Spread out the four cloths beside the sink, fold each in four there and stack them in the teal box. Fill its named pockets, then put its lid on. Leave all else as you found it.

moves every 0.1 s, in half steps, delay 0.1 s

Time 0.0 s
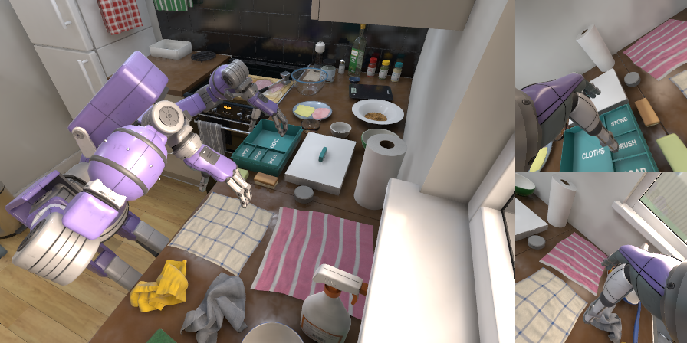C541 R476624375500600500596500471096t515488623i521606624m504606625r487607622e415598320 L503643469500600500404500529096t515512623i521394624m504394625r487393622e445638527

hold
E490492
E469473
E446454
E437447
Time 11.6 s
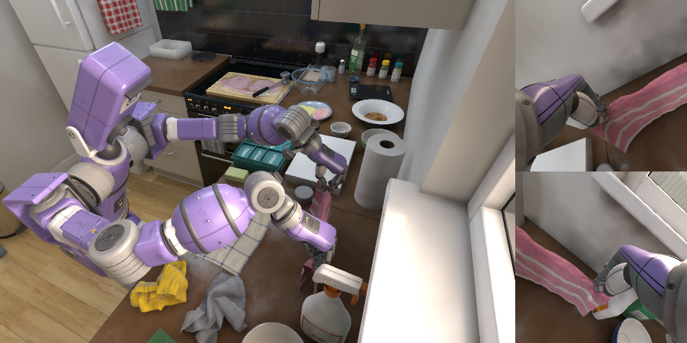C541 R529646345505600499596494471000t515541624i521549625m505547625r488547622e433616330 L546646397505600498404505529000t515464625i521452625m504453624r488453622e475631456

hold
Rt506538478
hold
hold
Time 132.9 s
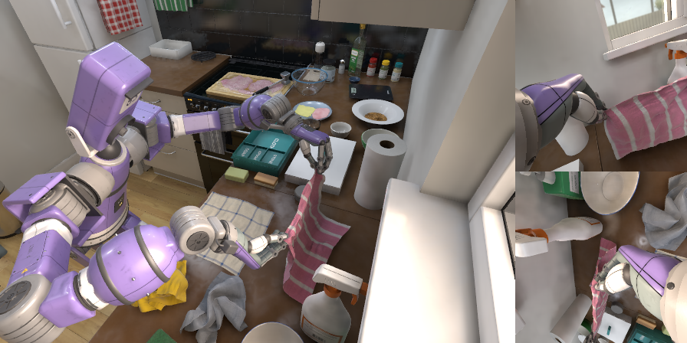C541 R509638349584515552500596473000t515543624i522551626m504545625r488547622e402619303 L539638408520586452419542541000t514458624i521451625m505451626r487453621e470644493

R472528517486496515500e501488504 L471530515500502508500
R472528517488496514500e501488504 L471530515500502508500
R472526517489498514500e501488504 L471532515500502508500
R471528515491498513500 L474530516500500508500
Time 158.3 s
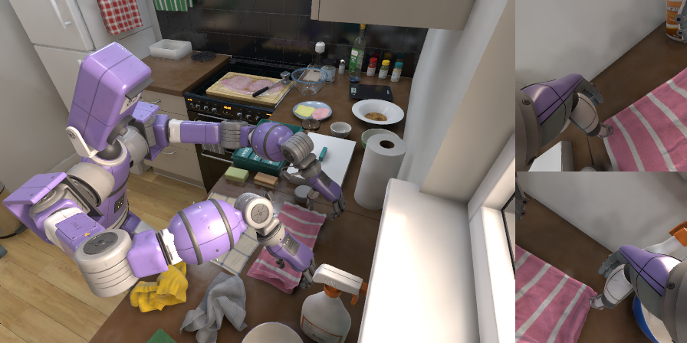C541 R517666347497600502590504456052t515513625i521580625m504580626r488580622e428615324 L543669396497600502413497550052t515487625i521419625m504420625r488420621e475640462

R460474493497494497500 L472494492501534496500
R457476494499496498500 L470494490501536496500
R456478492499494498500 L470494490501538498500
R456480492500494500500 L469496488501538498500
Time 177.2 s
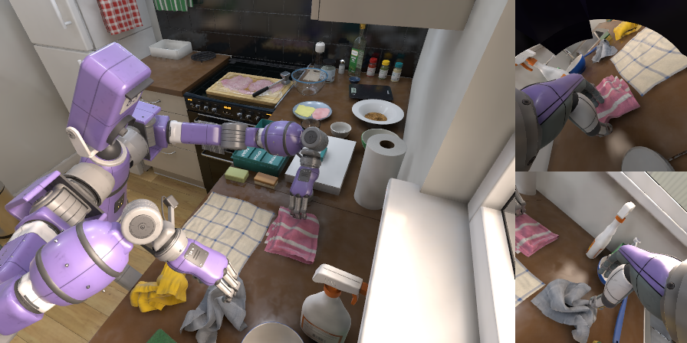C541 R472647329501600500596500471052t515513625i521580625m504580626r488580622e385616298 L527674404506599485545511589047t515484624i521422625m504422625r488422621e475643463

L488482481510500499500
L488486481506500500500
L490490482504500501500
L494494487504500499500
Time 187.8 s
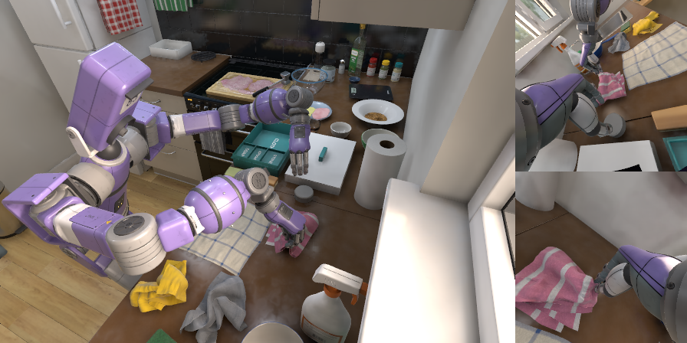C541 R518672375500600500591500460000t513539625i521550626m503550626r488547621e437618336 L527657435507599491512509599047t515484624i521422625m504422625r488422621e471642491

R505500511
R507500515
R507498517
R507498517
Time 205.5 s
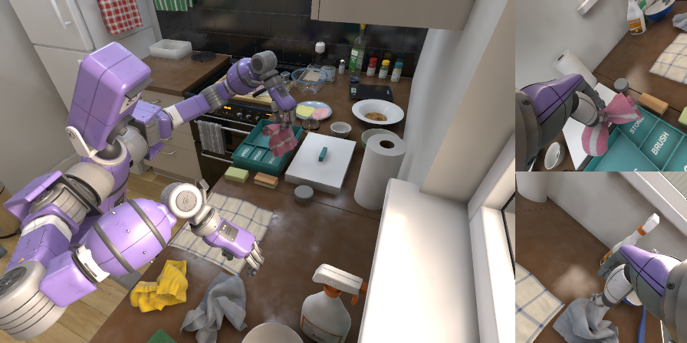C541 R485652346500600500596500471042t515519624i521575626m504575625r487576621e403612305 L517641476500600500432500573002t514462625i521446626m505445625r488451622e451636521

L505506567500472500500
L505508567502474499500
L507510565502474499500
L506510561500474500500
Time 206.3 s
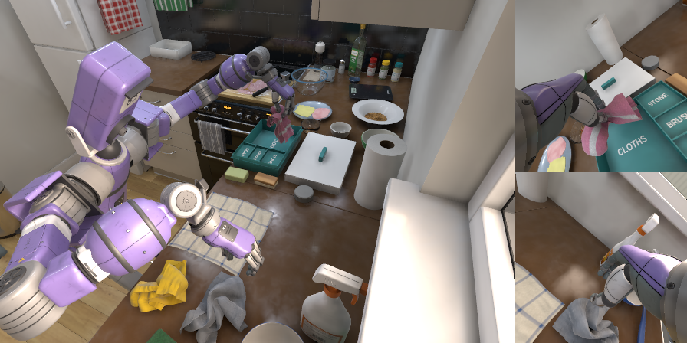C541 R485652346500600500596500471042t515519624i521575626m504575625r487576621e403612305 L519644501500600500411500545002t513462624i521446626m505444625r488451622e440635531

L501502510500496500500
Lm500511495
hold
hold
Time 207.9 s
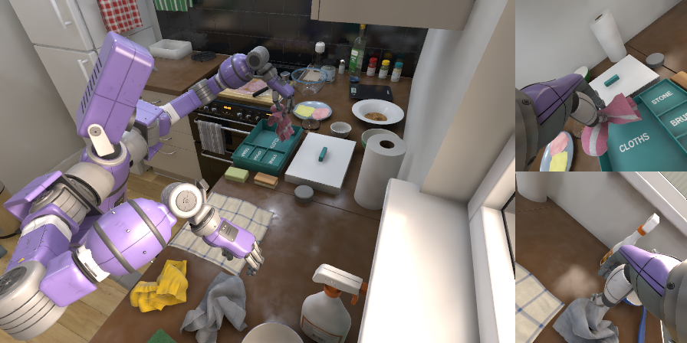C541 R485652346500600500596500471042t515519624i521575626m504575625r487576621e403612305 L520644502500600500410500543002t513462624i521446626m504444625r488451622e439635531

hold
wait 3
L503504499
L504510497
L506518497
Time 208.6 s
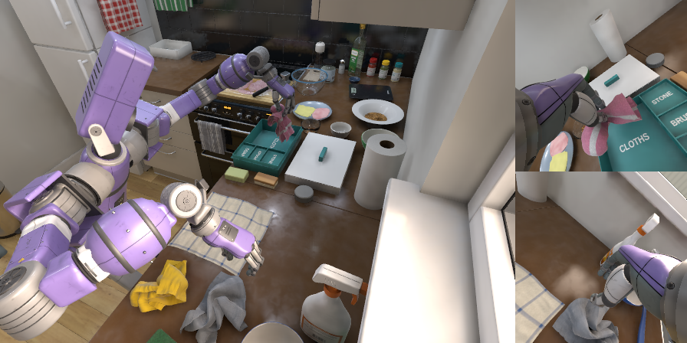C541 R485652346500600500596500471042t515519624i521575626m504575625r487576621e403612305 L520645502500600500410500543002t513462624i521446626m504444625r488451622e439635531

L508522498
L509528496
L510532494e493500505
L510532494
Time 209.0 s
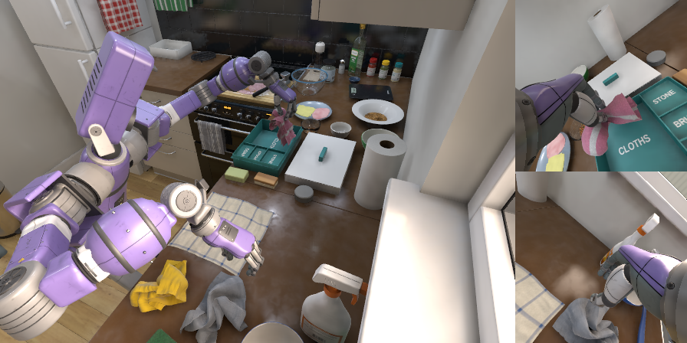C541 R485652346500600500596500471042t515519624i521575626m504575625r487576621e403612305 L522650502500600500410500543002t513462624i521446626m504444625r488451622e438636531

L510532494
L510536494
L511536497
L505530498
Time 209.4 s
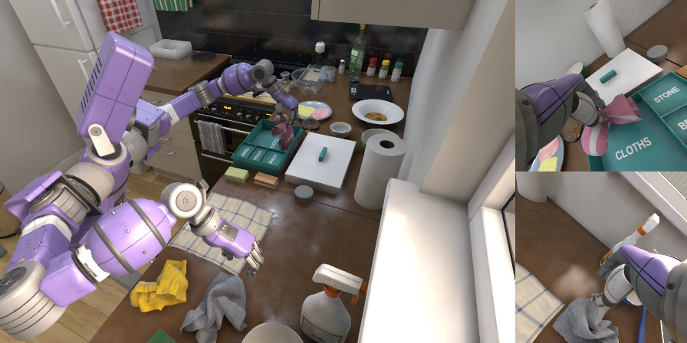C541 R485652346500600500596500471042t515519624i521575626m504575625r487576621e403612305 L524657500500600500410500543002t513462624i521446626m504444625r488451622e438637532

L500528500
L491526504
L482522508
L473520512501500503500
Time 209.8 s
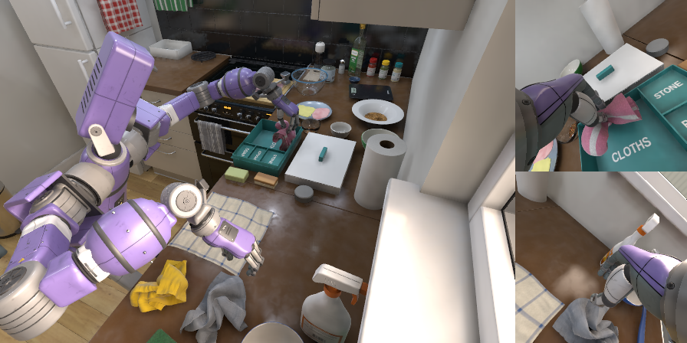C541 R485652346500600500596500471042t515519624i521575626m504575625r487576621e403612305 L524663501500600500410500543002t513462624i521446626m504444625r488451622e436637533

L469518515
L469516515500500504500
L466516516502500505500
L466512516502500505500
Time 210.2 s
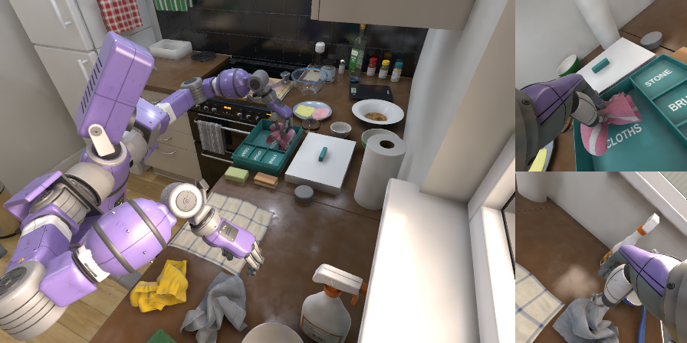C541 R485652346500600500596500471042t515519624i521575626m504575625r487576621e403612305 L518667503498600501410498543002t513462624i521446626m504444625r488451622e429634537

L465510517503500506500
L462510518503500506500
L462510518503500506500
L463508516502500508500
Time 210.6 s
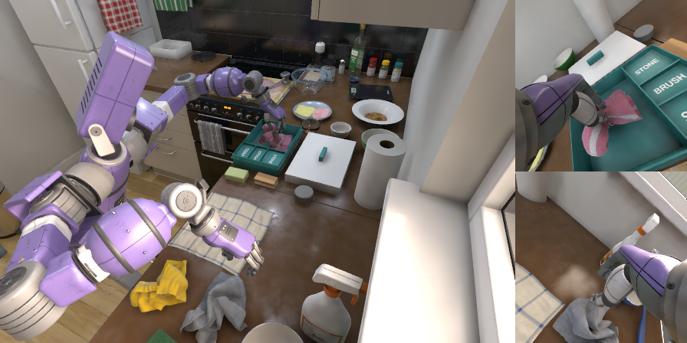C541 R485652346500600500596500471042t515519624i521575626m504575625r487576621e403612305 L510670507494600503410493543002t513462624i521446626m504444625r488451622e422630539

L466508516502500508500
L474510513503500506500
L481512510503500506500
L491518504501500503500
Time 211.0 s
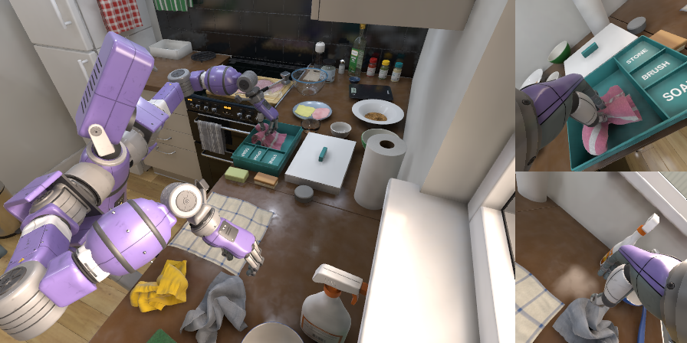C541 R485652346500600500596500471042t515519624i521575626m504575625r487576621e403612305 L503672511489599505410488542002t513462624i521446626m504444625r488451622e416627540

L500524500
L506526497499500497500
L510528494497500494500
L510524494495500488500e489504503
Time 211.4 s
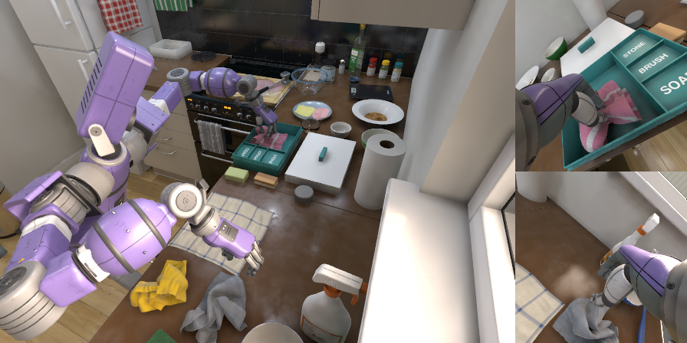C541 R485652346500600500596500471042t515519624i521575626m504575625r487576621e403612305 L502676511488599505410487542002t513462624i521446626m504444625r488451622e416626540

L508518498494500485500
L505512498493500487500
L503510499494498490500
hold
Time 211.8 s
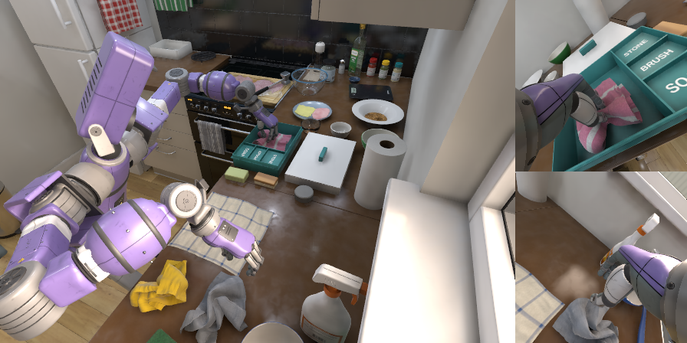C541 R485652346500600500596500471042t515519624i521575626m504575625r487576621e403612305 L504680510497600501410497543002t513462624i521446626m504444625r488451622e413626541

hold
hold
L503506499499500497500t507462479
L504510497t505475488i499513493m500503497r499493501
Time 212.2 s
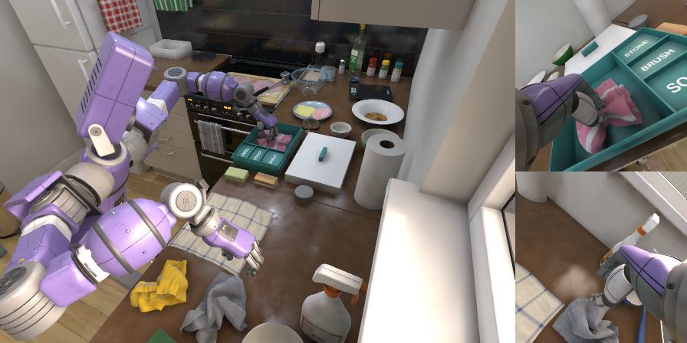C541 R485652346500600500596500471042t515519624i521575626m504575625r487576621e403612305 L504681510500600500409501542002t513462624i521446626m504444625r488451622e412626541

L501508498498500499500t503502499i500490500m500488500r499482501
Lt502522501i500479500m500481501r499471501
Lt502527501i500480500m500482501r501479499
Lt500525500i500481499m500481501r502486498
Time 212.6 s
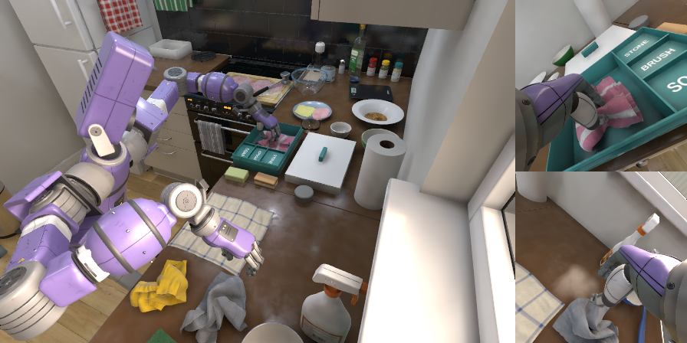C541 R485652346500600500596500471042t515519624i521575626m504575625r487576621e403612305 L505682509502600499409502542025t515472625i521433626m504431625r487429623e412626541

Lt500509499i500491499m501485500r501494499
Lt500501500i500496500m501488500
L502502501t500498500r499499500
Lm500497500
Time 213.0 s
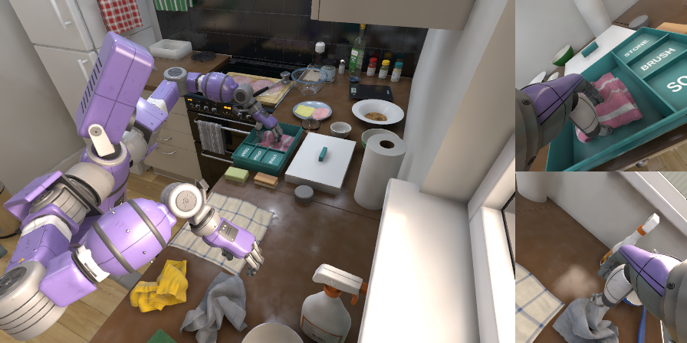C541 R485652346500600500596500471042t515519624i521575626m504575625r487576621e403612305 L505682509502600499409502542054t515487624i521420625m505415625r488420622e412626541

Lt500497500m500496500r500502500
Lt500492500i500503500m499501501r500502500
Lt501486498i500507499m499504500r500502500
Lt501482497i500510499m500506500
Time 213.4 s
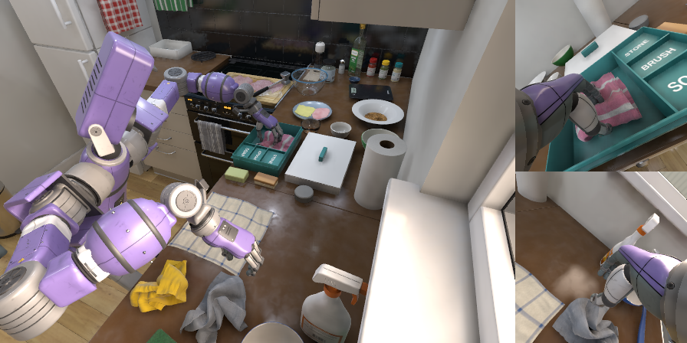C541 R485652346500600500596500471042t515519624i521575626m504575625r487576621e403612305 L505682509502600499409502542049t515482624i521422625m504415625r488421622e412626541

L500502500t501489498m500505500r500503500
Lt500497500i500504500m500504501r500505500
Lt499502501m500503500r500506500
Lt499503501r500505500
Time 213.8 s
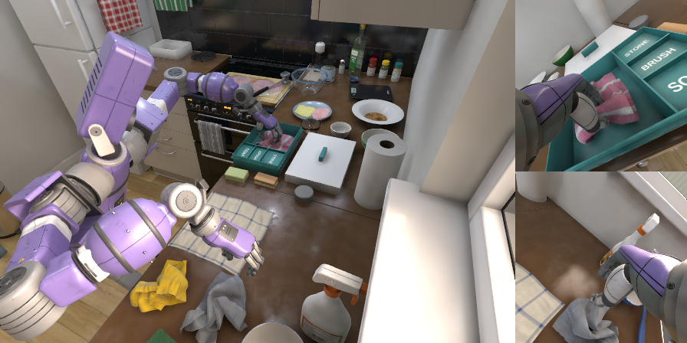C541 R485652346500600500596500471042t515519624i521575626m504575625r487576621e403612305 L505682509502600499409502542029t516469622i521429625m504421625r487425622e412626541

Lt499503501m500502500
Lt500503501r500502500
Lt500503501i500499501
Li500499500
Lr500502500
hold
L500500500t500494499i500503500m500503500
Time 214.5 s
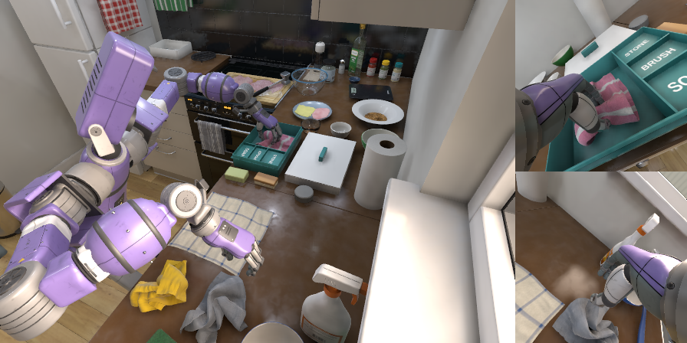C541 R485652346500600500596500471042t515519624i521575626m504575625r487576621e403612305 L505682509502600499409502542033t515474624i521429625m504423625r487430622e412626541

L500496500t501481495i499511498m500506499
L500490500t503469488i499518495m500510498
L500482500t504469486i499519494m500511498r500502500
L501478498t502481492i500513496r500503500
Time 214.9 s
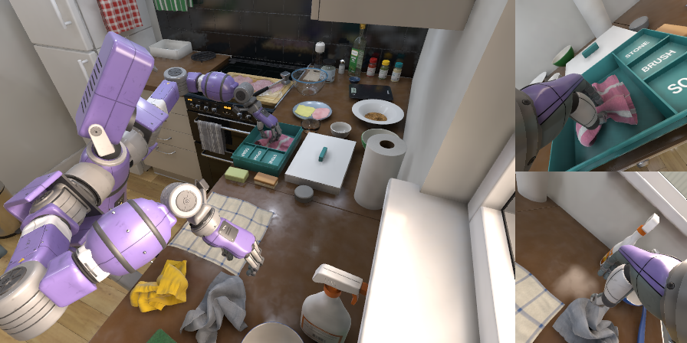C541 R485652346500600500596500471042t515519624i521575626m504575625r487576621e403612305 L505680509502600499409502542007t517456619i520438623m504431623r488431622e412626541

L503474499t501490497i500512497r500504500
L502472501t500496499i500510497m500501500r500504500
L502472501t499501501i500508498m500501501r500504500
L500474500t499504502i500506499m500500501r500503500
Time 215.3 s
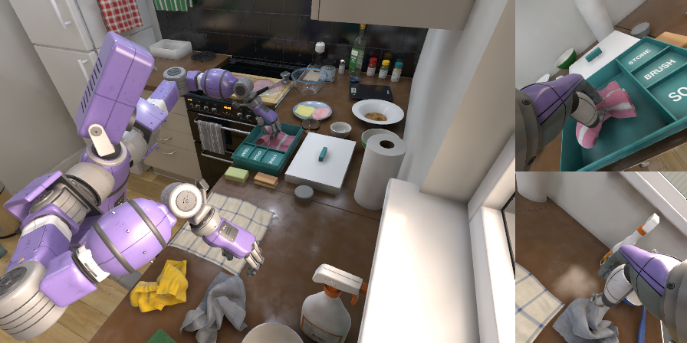C541 R485652346500600500596500471042t515519624i521575626m504575625r487576621e403612305 L505675509502600499409502542003t517454619i521437624m504434623r488436622e412625541

L501478498t499506503i500504500m500499501
L501482498t499505502i500502500r500502500
L501488498t499504502r500502500
L500492500t499503501i500499500r500502500
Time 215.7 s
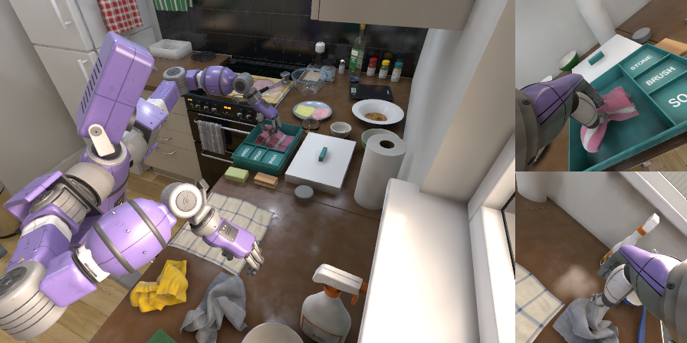C541 R485652346500600500596500471042t515519624i521575626m504575625r487576621e403612305 L505670509502600499409502542009t516461622i521440625m504433624r488439622e412625541

L502496501t500503501
Lt500508501i500496501m500503501r500496500
Lt500510501i500494501m500500501r500493500
hold
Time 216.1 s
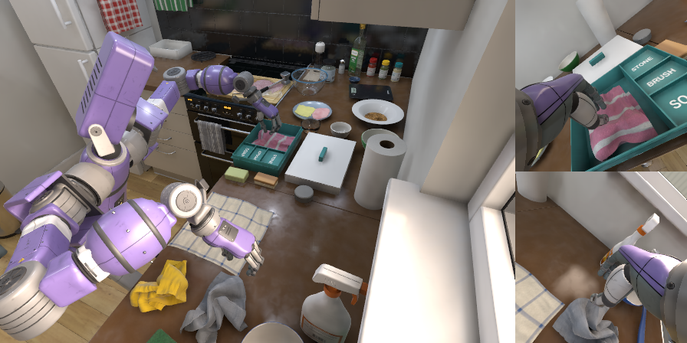C541 R485652346500600500596500471042t515519624i521575626m504575625r487576621e403612305 L505669509502600499409502542016t515467624i521438625m504434625r488438622e412625541

hold
R501502503t500498500i500502500m500502500r500501500 L498484499
R500504504500502500500r500502500 L499466497502500501500t500506500i500494500m500495500r500494500
R500508509500506500500t500498500 L499444493t500511500i500489500m500489500r500489500
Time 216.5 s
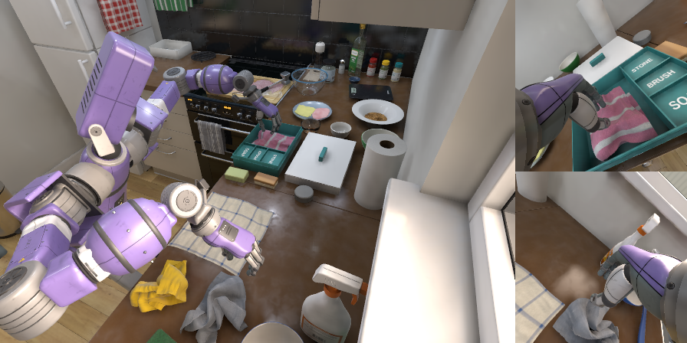C541 R485652347500600500596500471043t515518624i521576626m504576625r487577621e403612305 L505667509501600499409502542024t515473624i521434626m504433625r488433622e412625541

R501510510500508500500 L500436488501500503500
R500512512500506500500 L501444482m500494500
R499512513500506500500 L501462473
R500510512 L503480458
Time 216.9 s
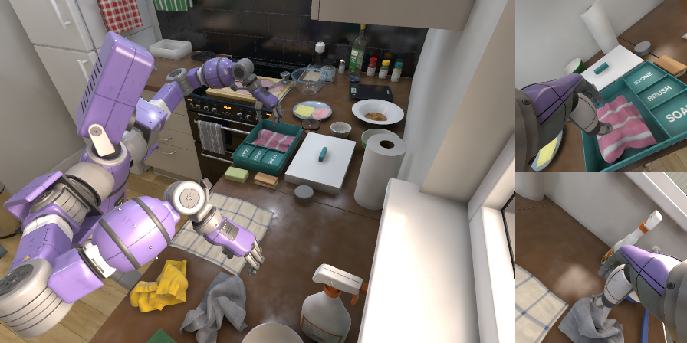C541 R485654349500600500594500466045t515517624i521577625m504577625r487578621e405612306 L505655506500600500409500542045t515483624i521423626m504423626r487422622e416627540

R500510509500504500500 L505490441
R500510509500504500500 L508494424
R500508509500504500500 L509496414500502500500
R500508509 L511496403
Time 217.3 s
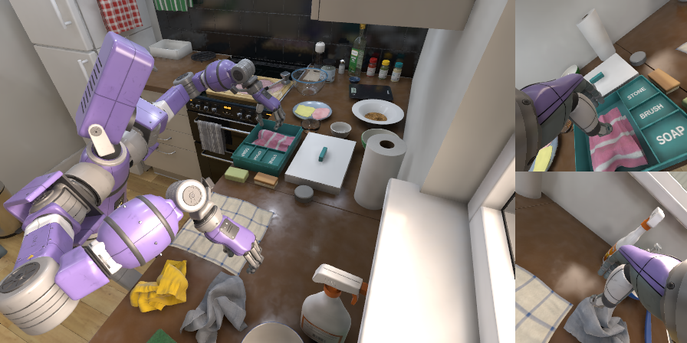C541 R485656351500600500593500463045t515517624i521577625m504577625r487578621e407612307 L506653492500600500409500542046t515483624i521423626m504423626r487422622e423630539

R500508509500502500500 L511496398
R500508509500504500500 L510496391e584532453
R499508506 L510498391e580524446
R499508506500502500500 L507498396e576518442
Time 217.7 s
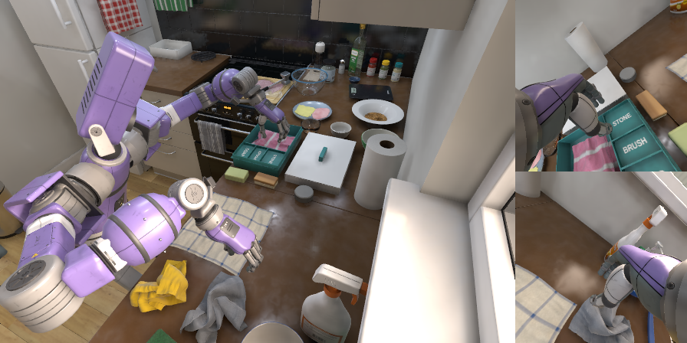C541 R485658353500600500592500461045t515517624i521577625m504577625r487578621e408612308 L509652470500600500410500543046t515483624i521423626m504423626r487422622e439638531

R500508509500502500500 L505500400
R501508510500504500500 L501502407500502500500
R501506510 L500504413
R500508509500502500500 L498508414
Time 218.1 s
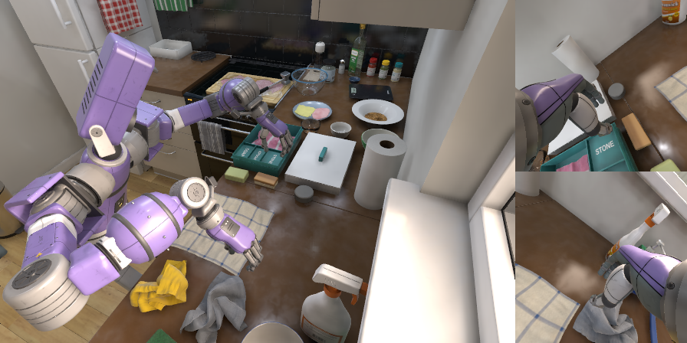C541 R485660355500600500591500459045t515517624i521577625m504577625r487578621e410613309 L510652449500600500410500543046t515483624i521423626m504423626r487422622e454641518

R500508509500502500500 L499512412
R501508507 L499516415
R501508510499502497500 L498520414
R501510510499504497500 L495522415499502497500
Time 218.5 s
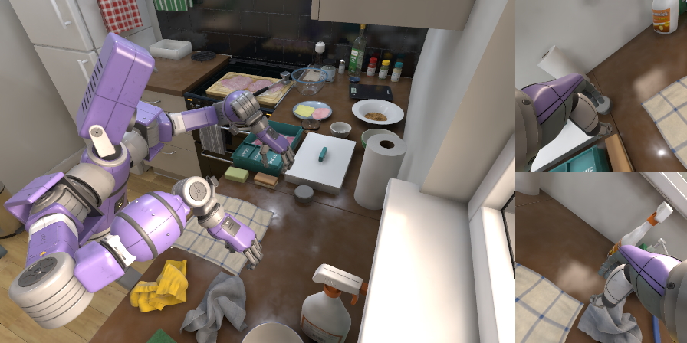C541 R485661356500600500591500458045t515517624i521577625m504577625r487578621e411613310 L509655430500600500410500544046t515483624i521423626m504423626r487422622e464644505

R501510510 L494524416e525506443
R501508507500502500500 L494526421
R501506507 L493526425
R501506507498502499500 L494524437498502499500
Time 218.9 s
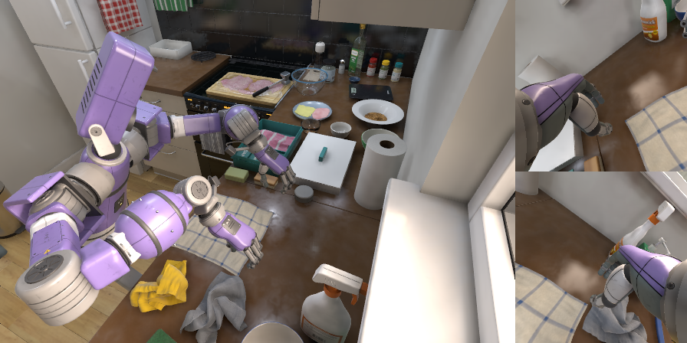C541 R485663358501600500590499456045t515517624i521577625m504577625r487578621e413613311 L508660413501600500410501544046t515483624i521423626m504423626r487422622e470645491

R501504507 L496518450
R502504505 L495516463
R501502503 L497510476
L500504488
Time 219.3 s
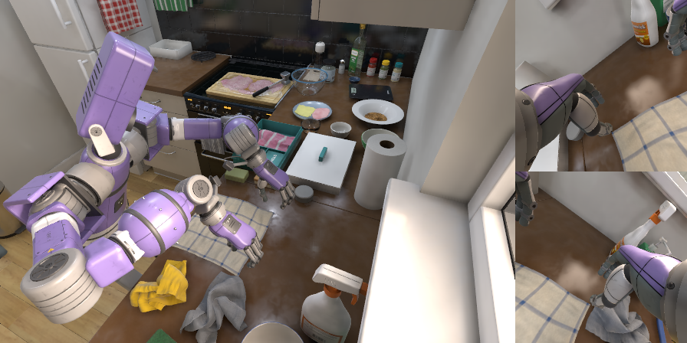C541 R486664360502600499589498455045t515517624i521577625m504577625r487578621e415613312 L507664403501600499411502545046t515483624i521423626m504423626r487422622e473648482

hold
L500500500
R500500500
E498500
E481500
E451500
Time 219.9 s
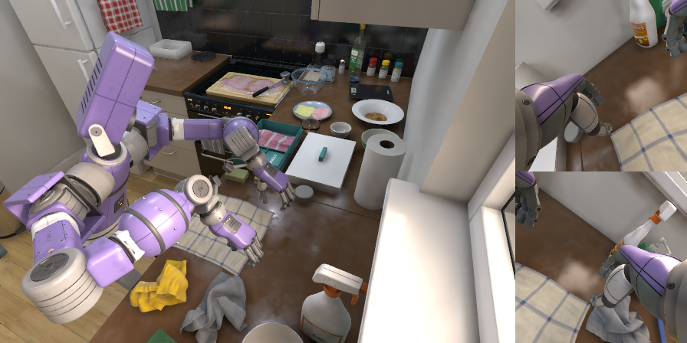C541 R486664360502600499589498455045t515517624i521577625m504577625r487578621e415613312 L507664402501600499411502545046t515483624i521423626m504423626r487422622e473648481

E418500
E394500
E388500
E400500
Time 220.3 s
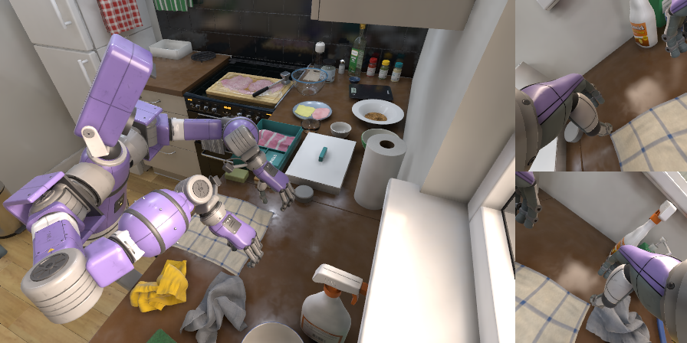C541 R486664360502600499589498455045t515517624i521577625m504577625r487578621e415613312 L507664402501600499411502545046t515483624i521423626m504423626r487422622e473648481

E431500
hold
hold
hold
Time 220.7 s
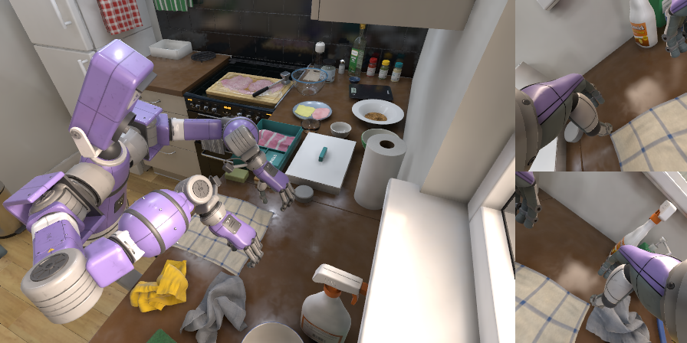C541 R486664360502600499589498455045t515517624i521577625m504577625r487578621e415613312 L507664402501600499411502545046t515483624i521423626m504423626r487422622e473648481

hold
hold
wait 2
B494501500
B482504500
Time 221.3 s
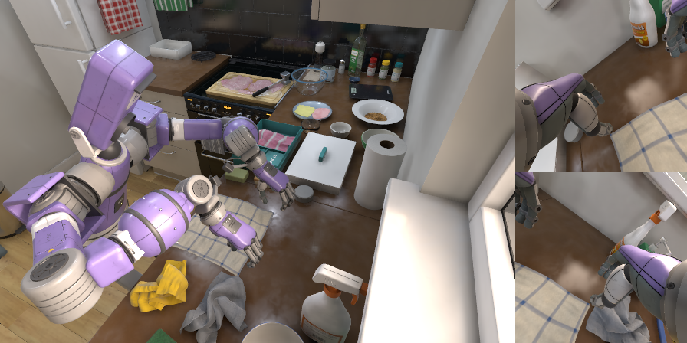C541 R486664360502600499589498455045t515517624i521577625m504577625r487578621e415613312 L507664402501600499411502545046t515483624i521423626m504423626r487422622e473648481

B466508500
B453511499
B447513499
B449512500
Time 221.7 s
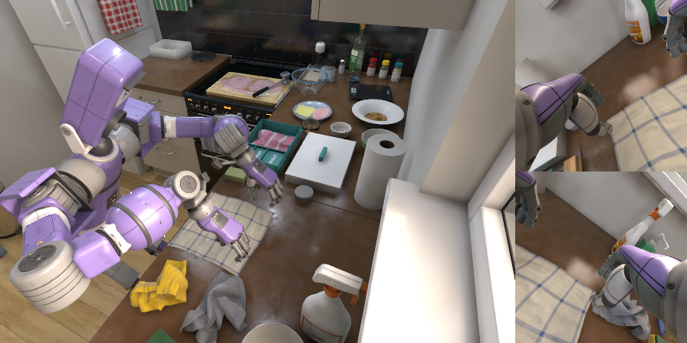C541 R474665366501600499589498455045t515517624i521577625m504577625r487578621e403613318 L496664408501600499411501545046t515483624i521423626m504423626r487422622e462648487

B458510500
B470507500
B485503500
hold
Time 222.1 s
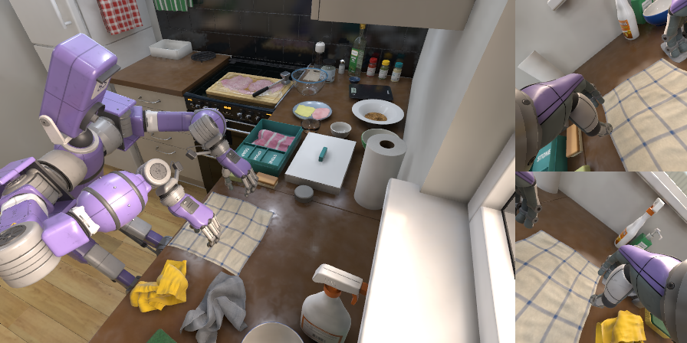C541 R457664376502600499589498455045t515517624i521577625m504577625r487578621e386613328 L478664418502600499411502545046t515483624i521423626m504423626r487422622e445648497

hold
hold
hold
hold
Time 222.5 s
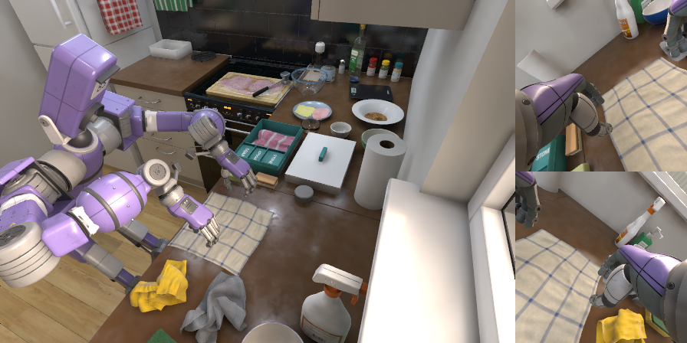C541 R457665376502600499589498455045t515517624i521577625m504577625r487578621e386613328 L479665418501600499411502545046t515483624i521423626m504423626r487422622e444648497

hold
hold
R500506500 L500506500
R498512500 L498512500
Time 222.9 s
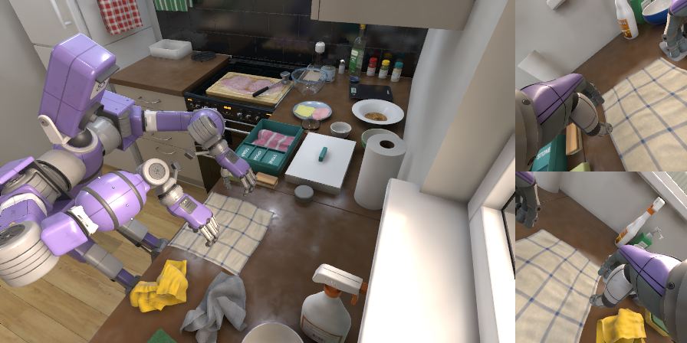C541 R457664376502600499589498455045t515517624i521577625m504577625r487578621e386613328 L478664418501600499411502545046t515483624i521423626m504423626r487422622e444648497

R498520500 L498520500
R500526500 L500526498
R500534500 L500534500
R500538502 L500538500
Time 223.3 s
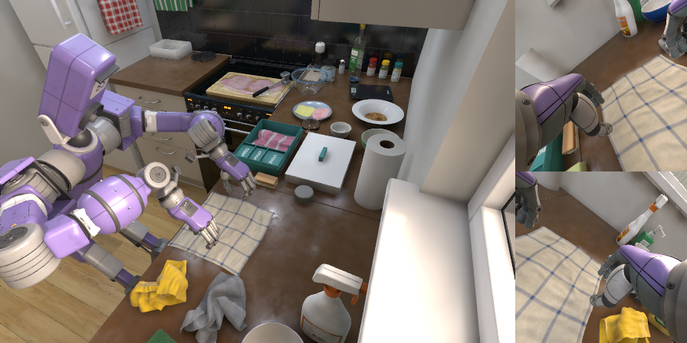C541 R456668376502600499589498455045t515517624i521577625m504577625r487578621e386615328 L478668418501600499411502545046t515483624i521423626m504423626r487422622e443650498

R498538502 L498538500
R498538502 L498538498
R500536500 L500536498
R500534500 L500534500
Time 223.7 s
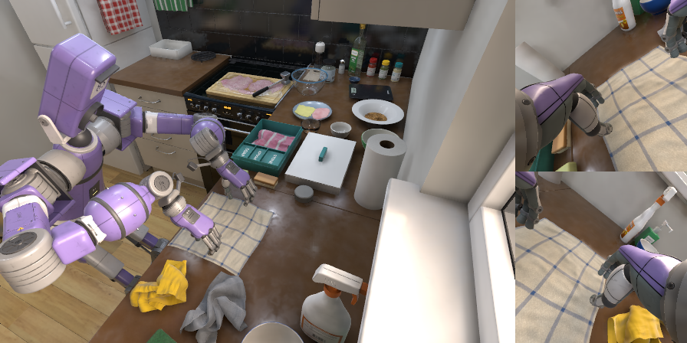C541 R456676376502600499589498455045t515517624i521577625m504577625r487578621e387619328 L478676418501600499411502545046t515483624i521423626m504423626r487422622e442655499

R500528500 L500528500
R500522500 L500524500
R500518500 L500516500
R500512500 L500512500
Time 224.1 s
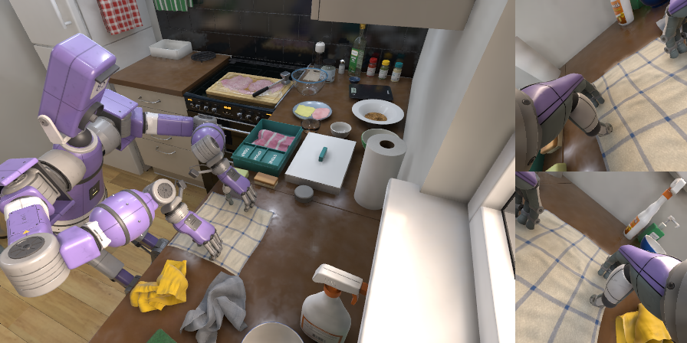C541 R456683376502600499589498455045t515517624i521577625m504577625r487578621e388622328 L478683418502600499411502545046t515483624i521423626m504423626r487422622e441658500

R500506500
hold
hold
Rt500502501i500497500m500497500r500497500 Lt500497500i500503500m500503500r500503500
Rt500505501i500495500m500495500r500495500 Lt500495500i500505500m500505500r500505500
